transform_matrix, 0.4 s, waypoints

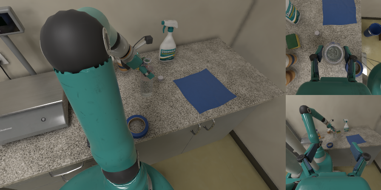R 311 -111 456, -6 99 -12, 99 5 -12, 96. L 261 532 209, 61 1 -79, 1 -100 0, 58. Camera 84 72 659, 20 59 -78, 95 -32 0
right matrix: 0.115 0.991 -0.062 0.311 0.130 0.046 0.990 -0.111 0.985 -0.122 -0.123 0.456; gripper: 0.096
left matrix: 0.790 0.005 0.613 0.261 0.002 -1.000 0.007 0.532 0.613 -0.004 -0.790 0.209; gripper: 0.058

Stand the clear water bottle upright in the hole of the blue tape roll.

right matrix: 0.115 0.991 -0.061 0.311 0.130 0.046 0.990 -0.111 0.985 -0.122 -0.123 0.456
left matrix: 0.754 -0.295 0.587 0.213 -0.234 -0.956 -0.179 0.459 0.614 -0.002 -0.789 0.210; gripper: 0.049
